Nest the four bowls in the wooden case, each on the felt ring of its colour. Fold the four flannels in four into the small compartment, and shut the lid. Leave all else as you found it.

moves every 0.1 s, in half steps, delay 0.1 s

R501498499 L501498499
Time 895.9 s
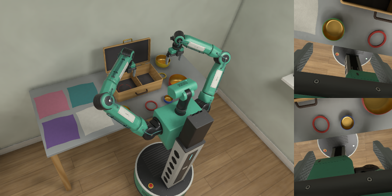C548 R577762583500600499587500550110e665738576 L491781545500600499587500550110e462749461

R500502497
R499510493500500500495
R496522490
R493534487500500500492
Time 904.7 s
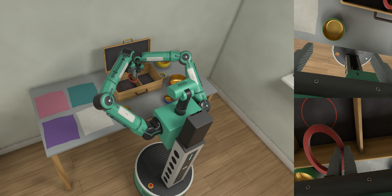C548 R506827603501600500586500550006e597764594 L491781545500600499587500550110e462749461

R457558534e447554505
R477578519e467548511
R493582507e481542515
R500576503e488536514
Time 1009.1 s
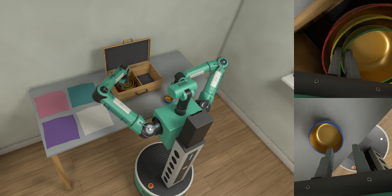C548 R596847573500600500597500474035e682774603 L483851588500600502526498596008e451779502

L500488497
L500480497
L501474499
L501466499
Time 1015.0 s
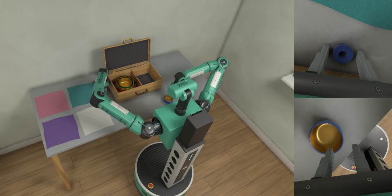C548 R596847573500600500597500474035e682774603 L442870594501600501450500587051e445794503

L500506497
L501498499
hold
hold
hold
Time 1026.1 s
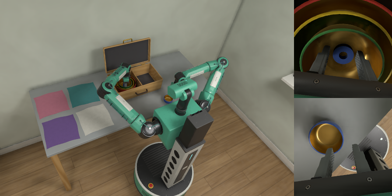C548 R596847573500600500597500474035e682774603 L487858602500600500474500597049e457784516

L501474499
L500462497
L500450497
L500440497
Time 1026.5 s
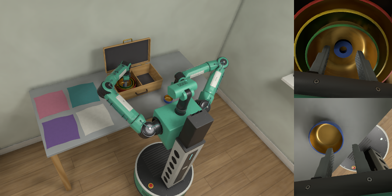C548 R596847573500600500597500474035e682774603 L487852602500600500474500597049e457782515

L500428497e512472495
L499416496500502500500e514464492
L498414486500508500500e509468486
L498418474500516500500e501474477
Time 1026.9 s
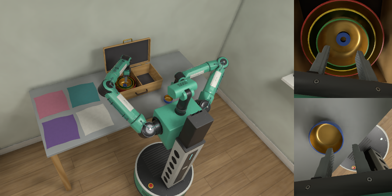C548 R596847573500600500597500474035e682774603 L486834601500600500477500597049e459774512

L495436462500524500500e493482469
L492456450500532500500e483490461
L490476447500534500500
L490484447500534500500
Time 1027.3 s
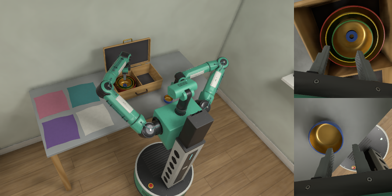C548 R596847573500600500597500474035e682774603 L485824593500600500495500600049e457771505

L491490446500534500500
L491490446499536501500
L492488447499536501500
L492488447500534500497
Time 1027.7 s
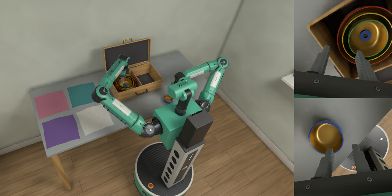C548 R596847573500600500597500474035e682774603 L483821580499600500526500597049e450773493

L492488447500534500500e482504457
L492488447500534500500
L492490447500534500500
L491490446499534501500
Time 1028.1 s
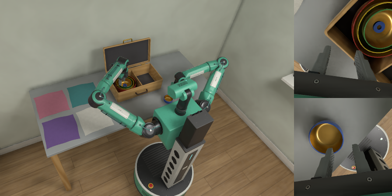C548 R596847573500600500597500474035e682774603 L481819569500600501550499587046e446775483

L491488446499534501500
L492488447500534500500
L492488447499534499500
L492488447499536499500
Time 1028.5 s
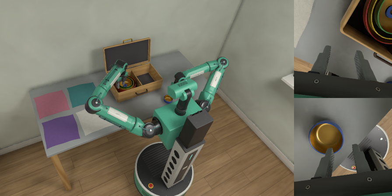C548 R596847573500600500597500474035e682774603 L479817557500600501571500571046e443778473

L492490447499536501500e490510460
L492490447499534501500e492510459
L494488449500532500500e493514460
L494488452500532500500
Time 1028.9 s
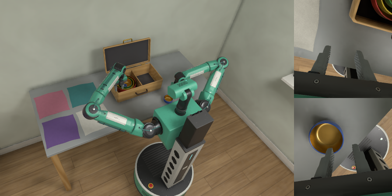C548 R596847573500600500597500474035e682774603 L477815546500600501587500549046e441781463

L493490454499530501500
L495492462499524501500
L497494470500520500500
L500494476500516500500
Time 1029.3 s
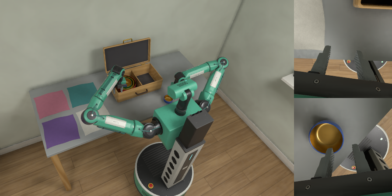C548 R596847573500600500597500474035e682774603 L476814538500600501595500531046e439785457

L499494482500510500500
L499496487500506500500
hold
hold
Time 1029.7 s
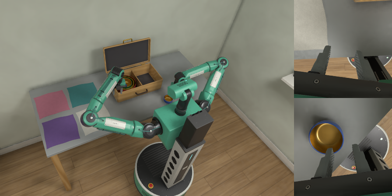C548 R596847573500600500597500474035e682774603 L476813535500600500597500526046e439786454

hold
hold
hold
L503498500
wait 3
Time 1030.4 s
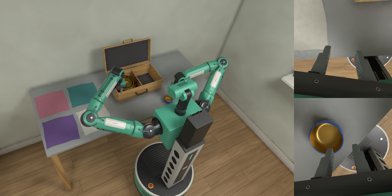C548 R596847573500600500597500474035e682774603 L476813535500600500597500526046e439786455

R501502499
R503508500
R503516500
R501524501500500500495
R503532503
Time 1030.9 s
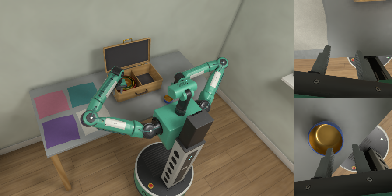C548 R596850573500600500597500474035e682776604 L476813535500600500597500526046e439786455

R503538503500500500493
R501538504e490514512
R501536504e488510511
R501522501
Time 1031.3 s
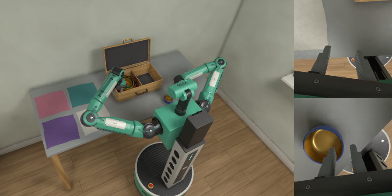C548 R596859575500600500597500474027e680779607 L476813535500600500597500526046e439786455

hold
hold
R499498499500500500497
hold
